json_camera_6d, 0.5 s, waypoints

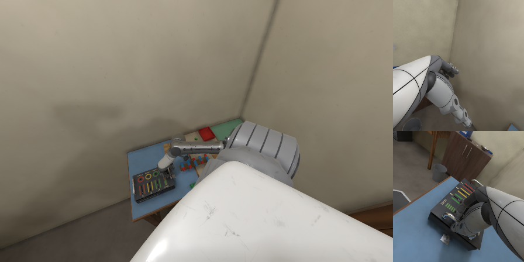R -166 261 785, 6 74 67, -84 40 -36, 0, tips 16 37 135, 23 48 126, 6 47 123, -12 48 122. L -416 271 -160, -13 -9 99, 99 2 13, 104, tips 9 10 133, 25 -112 135, 7 -113 135, -11 -113 131. Base. Head -58 47. Camera 823, 0 -68 -74
{"right": {"position": [-0.166, 0.261, 0.785], "rotation": [0.531, 0.543, -0.650, -0.845, 0.397, -0.359], "gripper": 0.000, "thumb": [0.016, 0.037, 0.135], "index": [0.023, 0.048, 0.126], "middle": [0.006, 0.047, 0.123], "ring": [-0.012, 0.048, 0.122]}, "left": {"position": [-0.416, 0.271, -0.160], "rotation": [0.031, -0.996, -0.084, 0.991, 0.020, 0.131], "gripper": 0.104, "thumb": [0.009, 0.010, 0.133], "index": [0.025, -0.112, 0.135], "middle": [0.007, -0.113, 0.135], "ring": [-0.011, -0.113, 0.131]}, "base": [0.000, 0.000, 0.000], "head": [-1.004, 0.828]}

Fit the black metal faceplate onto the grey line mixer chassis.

{"right": {"position": [-0.168, 0.263, 0.785], "rotation": [0.532, 0.544, -0.649, -0.845, 0.393, -0.363], "gripper": 0.000, "thumb": [0.017, 0.043, 0.134], "index": [0.021, 0.041, 0.121], "middle": [0.004, 0.039, 0.116], "ring": [-0.012, 0.048, 0.122]}, "left": {"position": [-0.416, 0.271, -0.160], "rotation": [0.031, -0.996, -0.085, 0.991, 0.020, 0.131], "gripper": 0.104, "thumb": [0.009, 0.010, 0.133], "index": [0.025, -0.112, 0.135], "middle": [0.007, -0.113, 0.135], "ring": [-0.011, -0.113, 0.131]}, "base": [0.000, 0.000, 0.000], "head": [-1.003, 0.828]}
